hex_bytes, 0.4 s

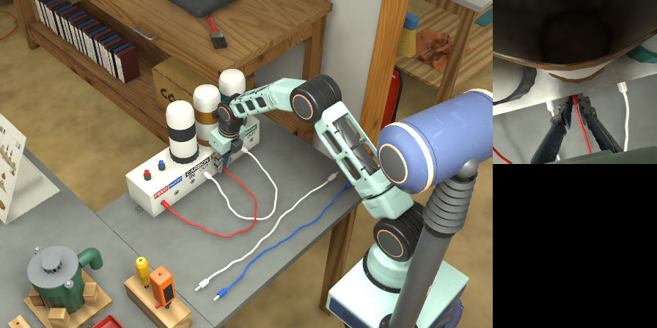R -82 1366 1278, -15 98 15, 71 0 71, 16. Base. Camera 1422, 0 73 68, 100 0 0

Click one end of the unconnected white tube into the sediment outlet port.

8068017EE800800800BD97FC800800
